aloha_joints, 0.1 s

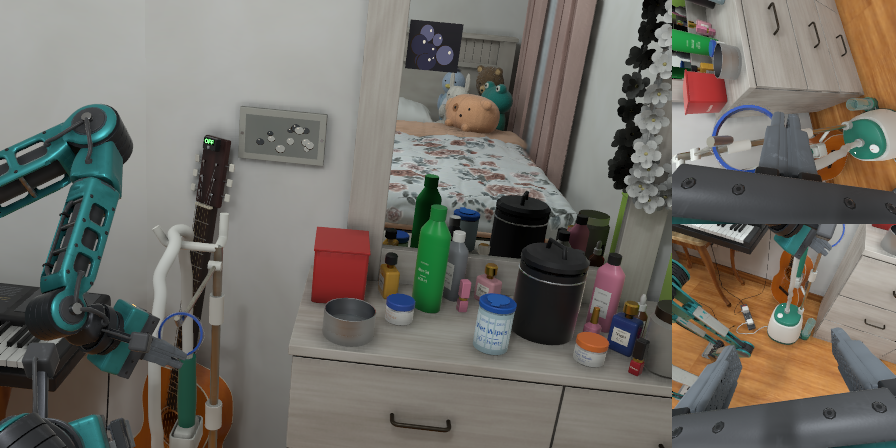R joints 57 36 -36 99 -71 89 -65, 430 -77 900, -17 79 -59, 88 39 26, 94. L joints 123 28 -136 130 60 -94 -120, 438 250 826, 58 58 -57, -34 -46 -82, 3. Torso joints 24. Camera 705 -657 1389, -4 94 -33, 99 7 8
[2.145, 0.495, -2.370, 2.271, 1.040, -1.640, -2.096, 0.03, 0.987, 0.633, -0.621, 1.733, -1.239, 1.561, -1.134, 1.00, 0.024]

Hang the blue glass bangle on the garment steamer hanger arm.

[2.145, 0.495, -2.370, 2.271, 1.040, -1.640, -2.096, 0.19, 0.987, 0.633, -0.622, 1.733, -1.239, 1.561, -1.135, 1.00, 0.024]
